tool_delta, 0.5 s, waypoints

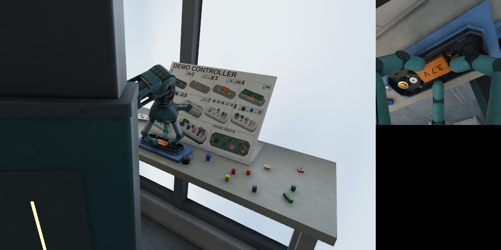R -62 352 668, 1 100 0, -5 0 -100, 39, tips 0 -29 136, 23 13 136, -23 13 136. Base. Camera 376, 2 38 92, 100 -6 0

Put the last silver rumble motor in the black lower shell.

R500500494500500500502t500501500i502501500m498501500
